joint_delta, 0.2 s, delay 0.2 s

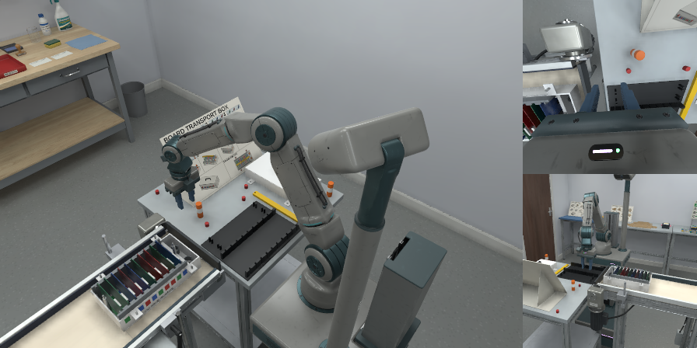R joints 8 31 25 94 -14 58 20, 583 88 158, 0 0 -100, 1 -100 0, 39. Torso joints 562. Base. Camera -246 622 1090, 51 -57 -65, -75 -67 -1

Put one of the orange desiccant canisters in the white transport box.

R549561473454485482428504 B500500500
